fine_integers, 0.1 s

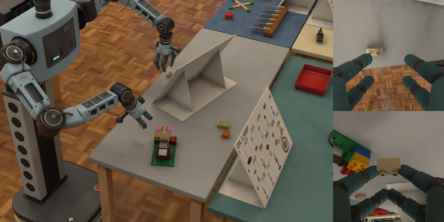R 455 78 94, 22 46 -86, -90 44 1, 25, tips 18 -20 130, 19 21 131, -19 5 126, -19 -6 126. L 316 523 74, 0 -1 -100, -11 -99 1, 44, tips 18 30 131, 19 -30 131, -19 -30 131, -19 30 131. Base. Camera 1294 -1357 1429, -36 70 -61, 89 46 1
45499,7816,9371,-14131,22645,3914,2464,1821,-1986,12964,1857,2098,13092,-1857,461,12557,-1857,-560,12574,31576,52349,7404,31253,-1707,-47,4359,1799,2968,13138,1857,-3011,13117,-1857,-3007,13113,-1857,2972,13106,0,0,0

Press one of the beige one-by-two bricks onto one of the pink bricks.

49028,8611,12437,-11570,23836,3334,989,1830,526,11847,1857,-1708,10988,-1857,-1490,11330,-1857,1416,11352,30959,54875,5421,31398,-1558,-32,4373,1802,2964,13141,1857,-2969,13119,-1857,-2980,13118,-1857,2936,13116,1,-6,-3
